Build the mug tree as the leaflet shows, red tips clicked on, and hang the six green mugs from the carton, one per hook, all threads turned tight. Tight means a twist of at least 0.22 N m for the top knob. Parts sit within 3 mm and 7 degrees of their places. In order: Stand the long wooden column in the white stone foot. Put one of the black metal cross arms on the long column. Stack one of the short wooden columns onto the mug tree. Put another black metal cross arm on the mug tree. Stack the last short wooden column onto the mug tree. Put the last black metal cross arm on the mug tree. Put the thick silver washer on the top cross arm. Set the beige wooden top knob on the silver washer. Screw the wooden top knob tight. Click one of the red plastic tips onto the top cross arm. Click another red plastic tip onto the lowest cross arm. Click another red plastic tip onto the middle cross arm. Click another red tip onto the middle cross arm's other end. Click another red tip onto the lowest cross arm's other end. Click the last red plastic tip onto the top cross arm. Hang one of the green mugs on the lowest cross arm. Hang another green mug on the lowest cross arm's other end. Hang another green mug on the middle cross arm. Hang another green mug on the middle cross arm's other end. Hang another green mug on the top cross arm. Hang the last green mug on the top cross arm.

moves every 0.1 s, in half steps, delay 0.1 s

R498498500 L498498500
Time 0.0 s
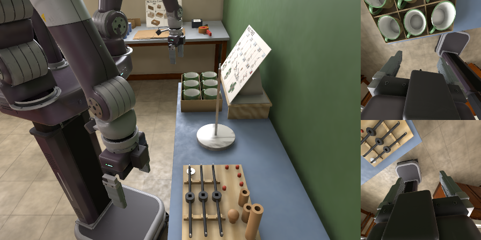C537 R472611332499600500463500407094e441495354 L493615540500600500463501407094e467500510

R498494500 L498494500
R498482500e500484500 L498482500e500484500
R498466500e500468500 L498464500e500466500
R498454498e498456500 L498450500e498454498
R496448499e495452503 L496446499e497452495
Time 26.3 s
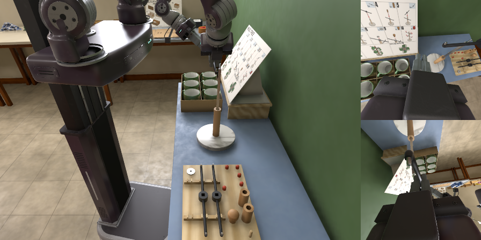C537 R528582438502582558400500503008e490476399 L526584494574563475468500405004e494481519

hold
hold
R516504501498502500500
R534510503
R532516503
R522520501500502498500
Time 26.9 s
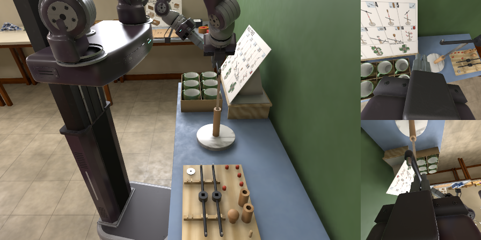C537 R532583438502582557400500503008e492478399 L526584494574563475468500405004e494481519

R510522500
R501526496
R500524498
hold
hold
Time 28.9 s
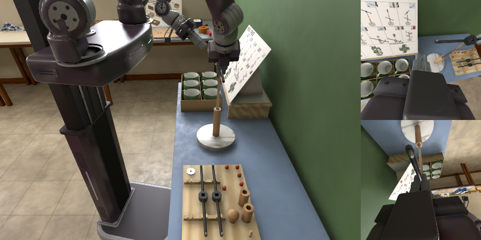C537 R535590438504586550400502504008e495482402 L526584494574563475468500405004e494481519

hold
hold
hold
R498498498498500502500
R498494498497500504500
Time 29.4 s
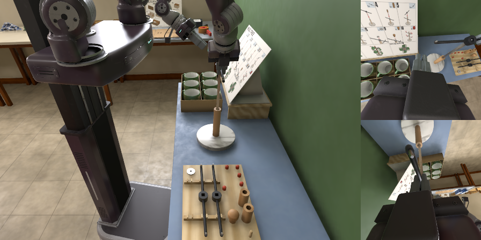C537 R535590438504586550400502504008e495481402 L526584494574563475468500405004e494481519

hold
R498500498
R498504498
R498506498
R498508498
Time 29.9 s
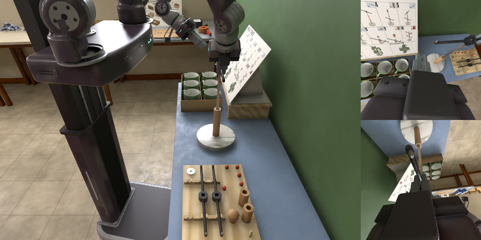C537 R535590438503587549400501504008e495481402 L526584494574563475468500405004e494481519

R498512498
R498498498498500500500
hold
hold
hold
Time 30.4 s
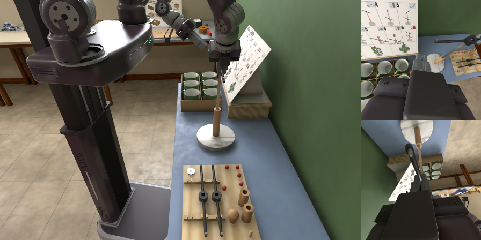C537 R535590438503587549400501504008e495481402 L526584494574563475468500405004e494481519

hold
hold
R496496499499502504500
R496494499499504514500
R494494499498504518500
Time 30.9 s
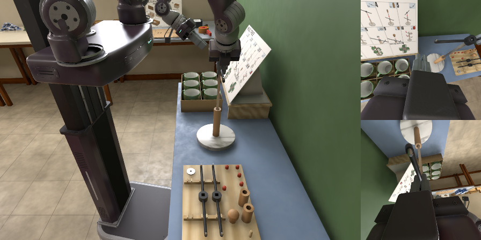C537 R535590438501587549400498505008e495481402 L526584494574563475468500405004e494481519

R495498497499502512500
R496502497
R496504497
R496506499500500500500
R498508500
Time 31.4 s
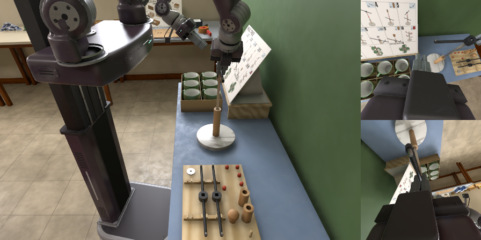C537 R535590438495587548401491506008e497483402 L526584494574563475468500405004e494481519

R498510498
R498510498
R498510498
R498510498
R498510498
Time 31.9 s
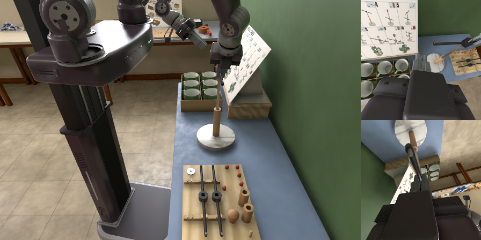C537 R535593438495588548401491506008e499485403 L526584494574563475468500405004e494481519

R498508498
hold
hold
hold
R498524498
R500546498
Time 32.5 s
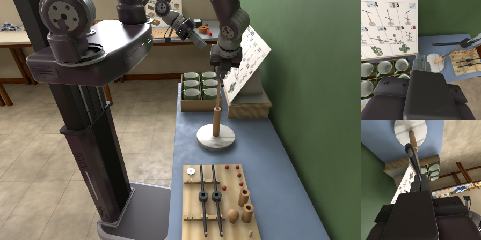C537 R535594438495587549401491506008e499486402 L526584494574563475468500405004e494481519

R500560498
R500562498
R500564498
R500564498
R500566498
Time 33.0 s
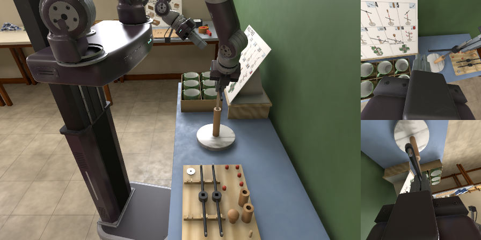C537 R534607438494587548401490506008e505497404 L526584494574563475468500405004e494481519

R500566498
R500564498
R500564498
R502556498
R502546498
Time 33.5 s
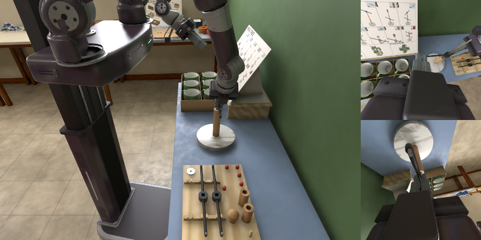C537 R534625438494587548401490506008e509513404 L526584494574563475468500405004e494481519

R502532498
R502520498
hold
hold
R502500498
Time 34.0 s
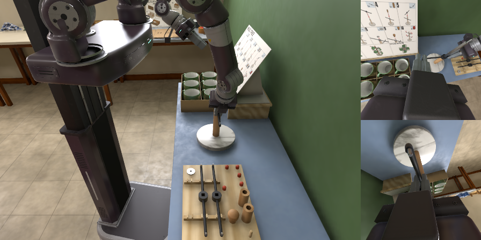C537 R534635438494587549401490505008e510521404 L526584494574563475468500405004e494481519

hold
R498498498500500500500
hold
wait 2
R498498498500500500500
hold
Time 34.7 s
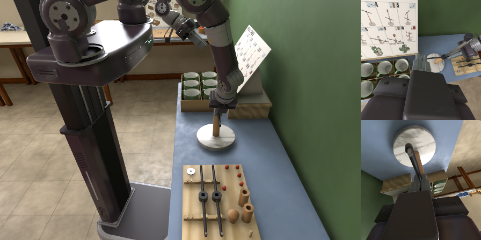C537 R534635438494587549401490505008e510521404 L526584494574563475468500405004e494481519

hold
hold
R498498498500500498518
hold
hold
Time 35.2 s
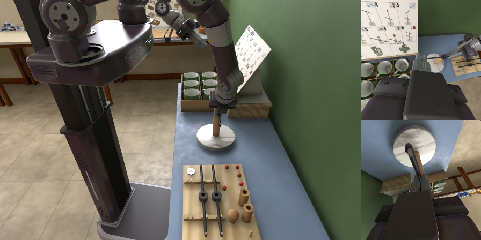C537 R534635438494587549401490505022e510521404 L526584494574563475468500405004e494481519

R496498499
hold
R498486491498502500500
R503466478498502498522
R501454457493494494500
R495458438484482488500
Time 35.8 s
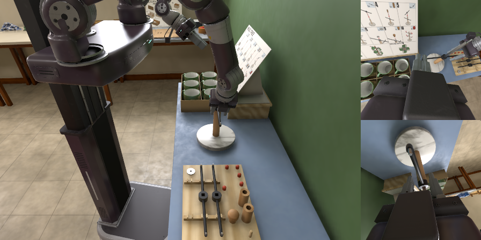C537 R535632436495587548401491506048e509517403 L526584494574563475468500405004e494481519

R490472412471470482500
R490488390459460473500
R494508380451454469500
R503524380450452467500
R508536383448450465500
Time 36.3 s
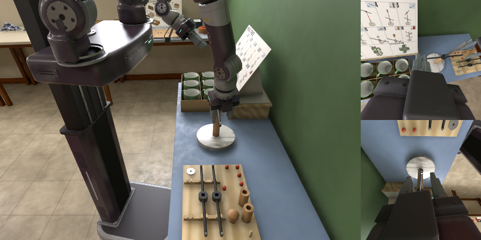C537 R534626413503597522403508478048e506505397 L526584494574563475468500405004e494481519

R509544388448450465500
R508546391448452465500
R508546393448452465500
R509546398448452465500
R510546404448452465500
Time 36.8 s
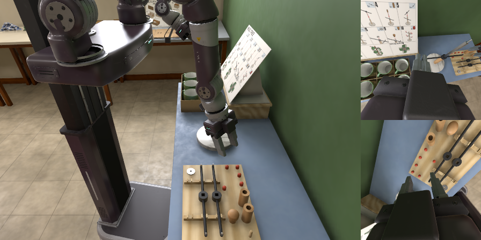C537 R537637384532594487428515433048e504515391 L526584494574563475468500405004e494481519

R511540419454456466500
R510536435461462469500
R511534455474476478500
R514534474486488489500
R513524488493496494500
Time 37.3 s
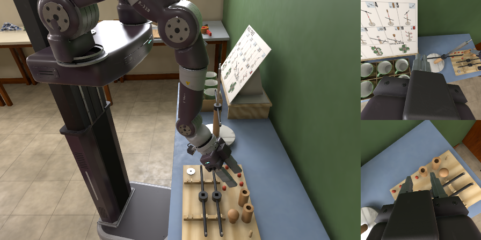C537 R541648365562574474459502409048e502536381 L526584494574563475468500405004e494481519

hold
hold
R498500500
R498500500
hold
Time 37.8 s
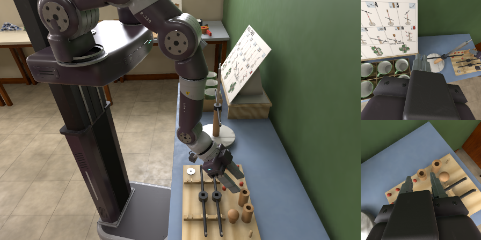C537 R543652364564572473461500408048e501541380 L526584494574563475468500405004e494481519

hold
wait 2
R500498500
hold
hold
R498502498
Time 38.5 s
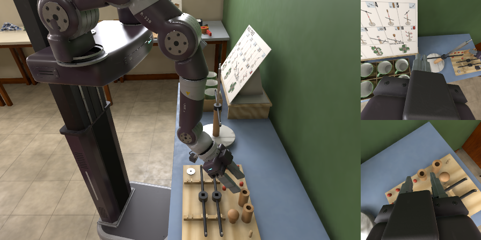C537 R543652364564572473461500408048e501541380 L526584494574563475468500405004e494481519

R508516491
R519532486
R524544485
R523544486
R519538488
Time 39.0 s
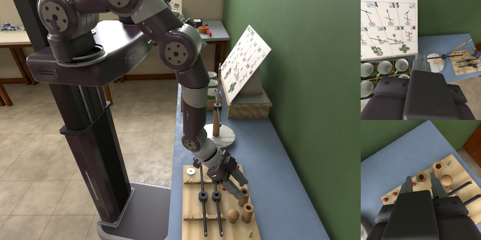C537 R547658362564572473461500408048e501547379 L526584494574563475468500405004e494481519

R514528491
R507516497
R502504500500498500470
hold
hold
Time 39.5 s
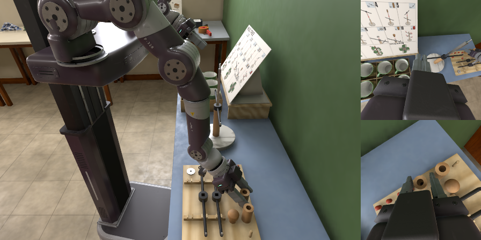C537 R550665360564572473461500408031e500555378 L526584494574563475468500405004e494481519

hold
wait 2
R498472500
R498446502
R498428512502494500500
R496420528502486502500
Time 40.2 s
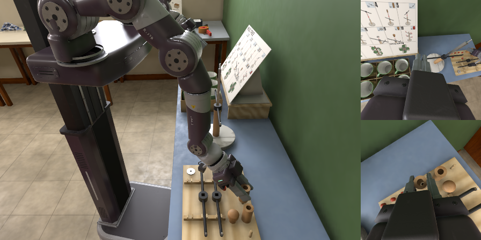C537 R550658361564572474462500408031e501549378 L526584494574563475468500405004e494481519

R495410554501476504500
R494406576501468504500
R493404591503464505500
R492404596505464505500
R490406596505464503500
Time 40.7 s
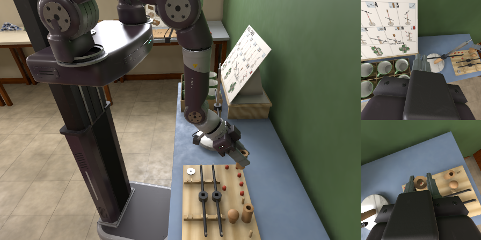C537 R549636376566575489483500402031e502524383 L526584494574563475468500405004e494481519

R490406596504464501500
R488404598504464501500
R488404598504466501500
R486404597504466499500
R484404597504464499500
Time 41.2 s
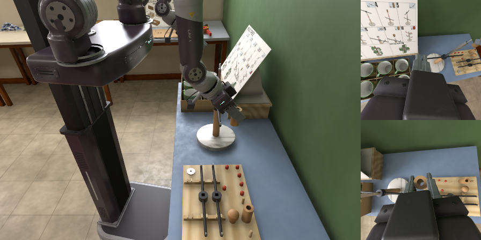C537 R546609403564576513516503401031e496499394 L526584494574563475468500405004e494481519

R484404597502464498500
R484404597503466496500
R482406596503466495500
R479406598501464494500
R478414595501464494500
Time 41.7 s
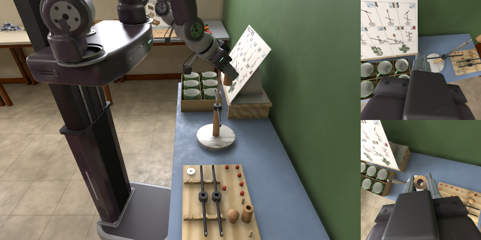C537 R542585429559574533545503411031e484479402 L526584494574563475468500405004e494481519

R479424592501466494500
R482450576499470496500
R486476556498476498500
R491504533500486500500
R496522511
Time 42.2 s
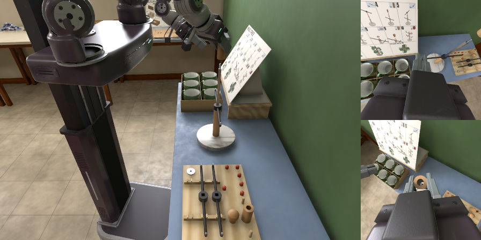C537 R538572447553572545565500424031e476470408 L526584494574563475468500405004e494481519

R496518499
R496506497
hold
hold
hold
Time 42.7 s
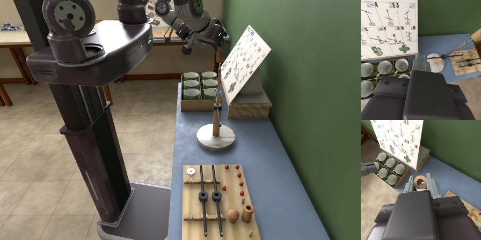C537 R538575449551572547567501425031e478472409 L526584494574563475468500405004e494481519

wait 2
R500500500
R500504502
R498508502
R498510500
R498510498
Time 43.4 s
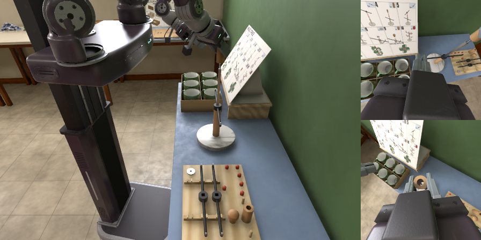C537 R538576450551572547567501425031e478473409 L526584494574563475468500405004e494481519

R498510498
R496510497
R496510497
R498510498
R498510498
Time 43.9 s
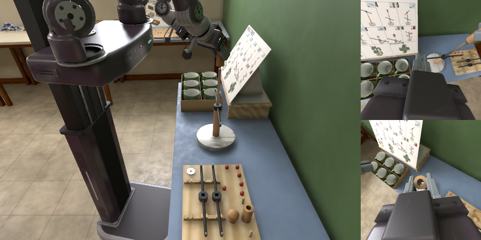C537 R538579450551572547567501425031e480475410 L526584494574563475468500405004e494481519

R498510498
R498508498
R496508497
R496508497
R498508498
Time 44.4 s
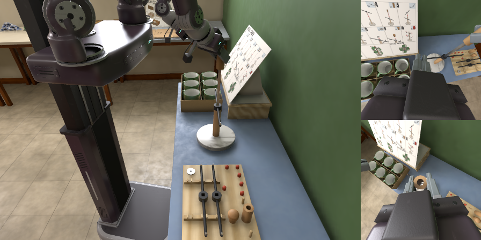C537 R538582450551572546567501425031e481477411 L526584494574563475468500405004e494481519

R498508498
R498508500
R498506500
R498502498
R496500497
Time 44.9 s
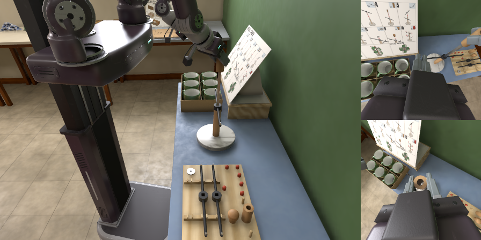C537 R538585450551572547567501425031e483479411 L526584494574563475468500405004e494481519

hold
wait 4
R497498495
hold
hold
hold
